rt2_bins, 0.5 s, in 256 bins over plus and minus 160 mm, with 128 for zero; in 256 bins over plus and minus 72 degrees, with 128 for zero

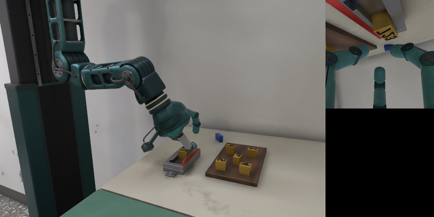R 380 159 898, -1 75 -67, -72 46 52, 36, tips 0 -27 153, 23 13 153, -22 13 152. Camera 745 -367 1129, -64 73 -22, 76 65 -4

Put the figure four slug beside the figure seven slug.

0 151 131 133 150 169 70 191 128 128 128 129 128 129 128 128 128
